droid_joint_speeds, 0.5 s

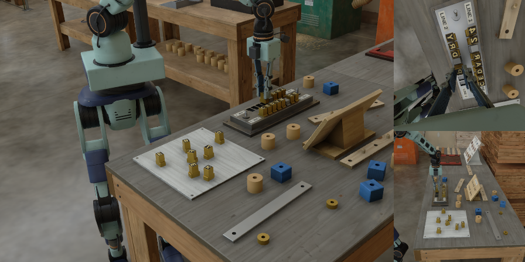R joints -42 41 20 94 -18 47 -42, 327 443 73, 0 1 -100, 93 36 0, 19. Torso joints 399. Base. Camera 1637 -174 704, -85 24 -47, 31 95 -7

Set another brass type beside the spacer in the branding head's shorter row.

[-0.01, 0.04, -0.01, 0.00, -0.02, -0.04, 0.01, 0.92, 0.000, 0.000, 0.000, 0.000]
